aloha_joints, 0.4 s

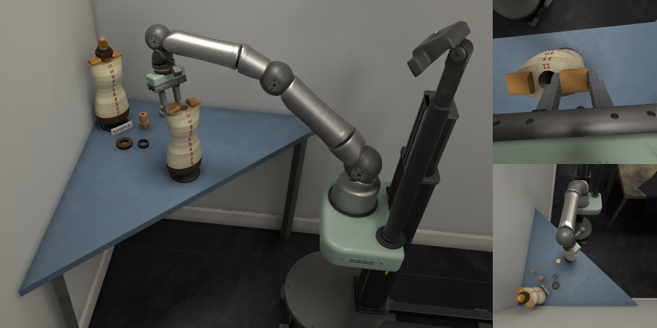R joints 15 47 14 39 0 107 -139, 645 -75 309, -18 19 -96, 71 71 1, 35. Torso joints 392. Base. Camera 352 1249 1364, 3 -72 -69, -99 -9 6
[0.267, 0.815, 0.246, 0.683, -0.002, 1.860, -2.433, 0.32, 0.392, 0.000, 0.000, 0.000]

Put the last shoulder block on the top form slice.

[0.273, 0.804, 0.247, 0.725, -0.001, 1.827, -2.437, 0.27, 0.393, 0.000, 0.000, 0.000]
